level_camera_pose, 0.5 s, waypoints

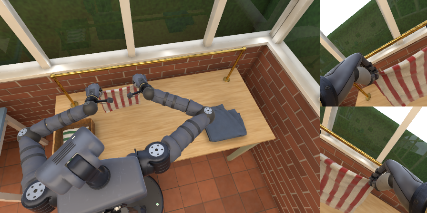R -133 918 690, -30 87 39, -30 -47 83, 0, tips 14 36 125, 19 49 125, 5 49 126, -13 47 122, -27 49 110. L -334 917 625, 1 88 48, 25 47 -85, 0, tips 15 -36 125, 20 -49 125, 4 -49 125, -13 -47 122, -28 -49 110. Base. Camera 1273, 3 87 50, 100 -3 0
R467730423470587539470453583000t500500500i500500500m500500500r500500500l500500500 L417729406501588548525547415000t500500500i500500500m500500500r500500500l500500500 B500500500

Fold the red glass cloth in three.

R472741421478591535476461589000t503527489i500486494m499493497l500501500 L421741407504591540519539410000t503475489i499514494m501506497
